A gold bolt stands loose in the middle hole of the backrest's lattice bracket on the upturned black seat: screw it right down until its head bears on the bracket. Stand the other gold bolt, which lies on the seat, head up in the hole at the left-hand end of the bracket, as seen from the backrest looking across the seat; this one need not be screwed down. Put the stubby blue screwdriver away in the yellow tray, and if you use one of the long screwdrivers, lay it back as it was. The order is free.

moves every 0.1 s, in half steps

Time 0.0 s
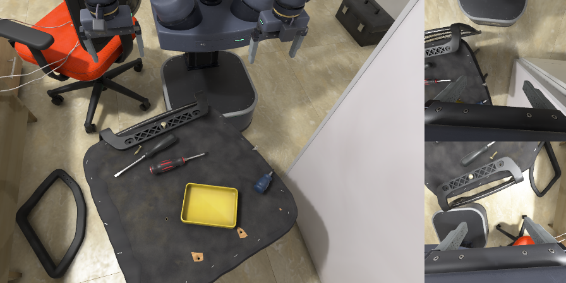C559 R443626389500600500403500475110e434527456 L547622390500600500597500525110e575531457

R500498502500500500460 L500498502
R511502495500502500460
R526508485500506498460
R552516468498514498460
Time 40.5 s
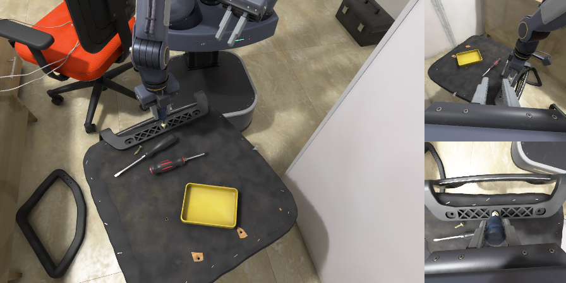C559 R470663369500600500589500546030e479541415 L513611391457557430415500553026e583527472

R502498502500572500500e528506503
R502494502502520500500
R500492502500460500500
R500494502500412500500
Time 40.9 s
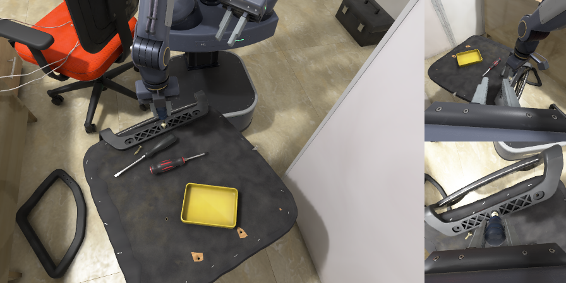C559 R470662369500600500596500529030e481541416 L513611391457557431415500553026e583527473

R498496500500390500500
R498498500500388500500
R500498500500388500500
R500498500500384500500
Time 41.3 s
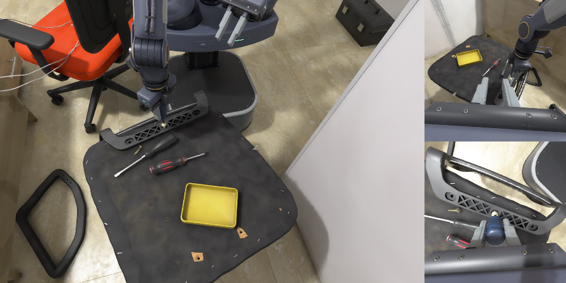C559 R470662369500600500544500590030e471540415 L513611391457557430415500553026e583527473

R500498500500386500500
R500498500500388500500
R500498500500386498500
R500498500500386500500
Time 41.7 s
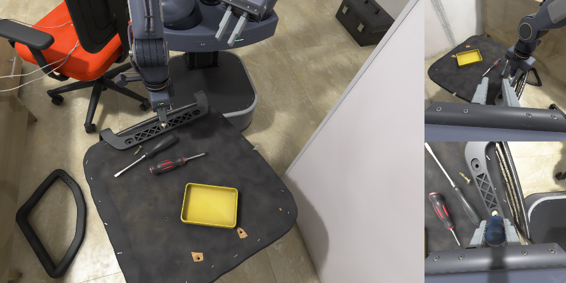C559 R470662369500600500463500593030e462540415 L513611391457557431415500553026e583527473

R500498500500386500500
R502500502500386500500
R500500502500384500500
R502498502500386500500
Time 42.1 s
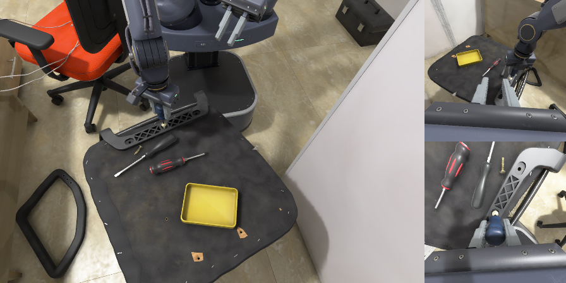C559 R470662369500600500406500534030e454541414 L513611391457557431415500553026e583527473

R502498500500388500500
R502498500500384500500e458512495
R502498502500386500500
R500498502500388500500
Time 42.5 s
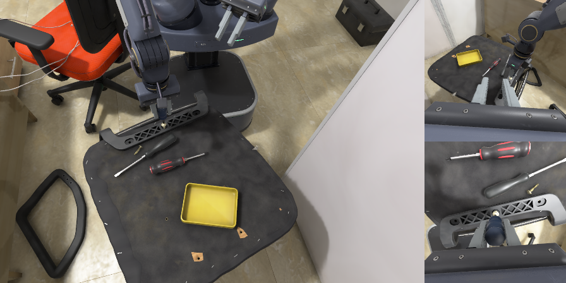C559 R470662369500600500412500453030e446543413 L513611391457557431415500553026e583527473

R500498502500386500500
R500500502500384500500
R502500502500384500500
R502498502500384500500
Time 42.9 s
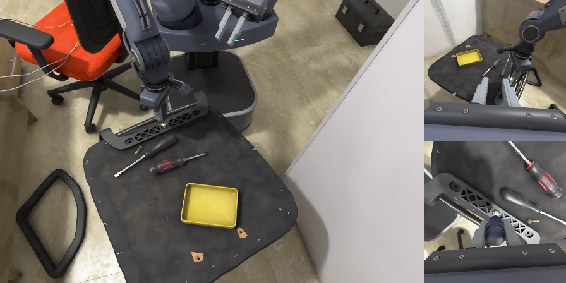C559 R470662369500600500476500403030e439546412 L513611391457557431415500553026e583527473

R500498502498388500500
R500498504498388500500
R500498504500384500500
R500498502500386500500
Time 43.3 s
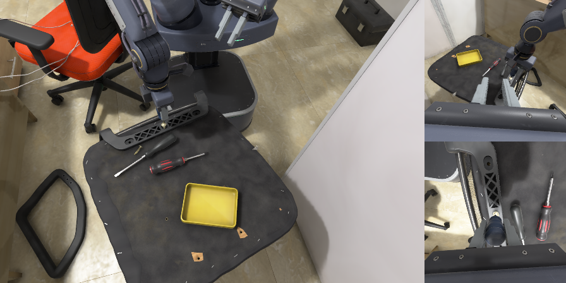C559 R470662369500600500556500417030e434549412 L513611391457557431415500553026e583527473

R500498502500388500500
R500498502500386500500
R500500502500386500500
R500500500498396500500
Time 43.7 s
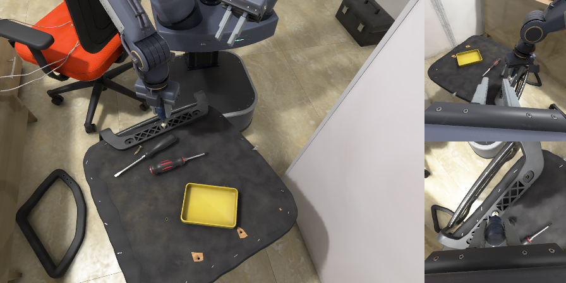C559 R470662369500600500599500486030e428552412 L513611391457557431415500553026e583527473

R500504502498434500500
R500510502500474500500
R500508502
R500506502500500500500
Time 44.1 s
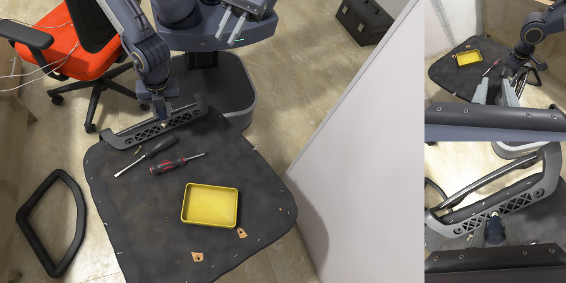C559 R470663369500600500599500516030e426554411 L513611391457557430415500553026e583527472

hold
hold
R502506502500548500500
R502506502500594500500e517492496
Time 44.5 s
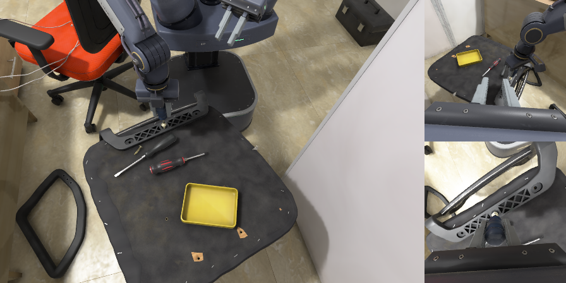C559 R470663369500600500600500494030e427554411 L513611391457557430415500553026e583527472

R502506500500614500500
R500506500500618500500
R500506500500618500500
R500506502500618500500
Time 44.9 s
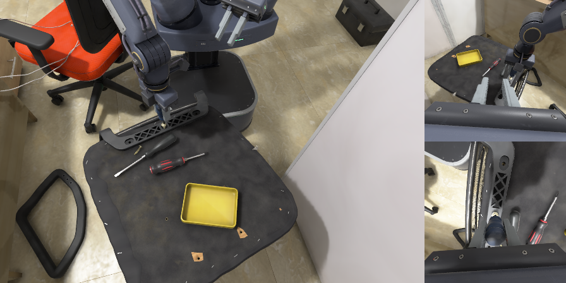C559 R470663369500600500563500423030e432550411 L513611391457557430415500553026e583527472

R500506502500618500500
R500506502500618500500
R500506502500618500500
R500506502500618500500
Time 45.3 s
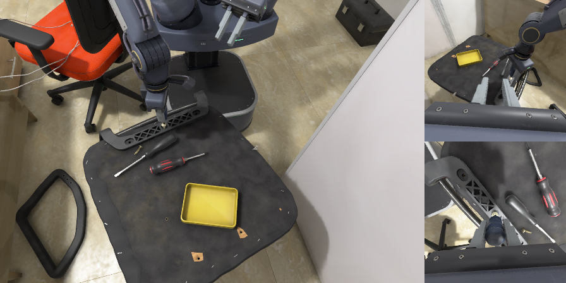C559 R470663368500600499484499401030e438547412 L513611391457557430415500553026e583527472

R500506502502620500500
R500506502502616500500
R500506502500618500500
R500506504500616498500
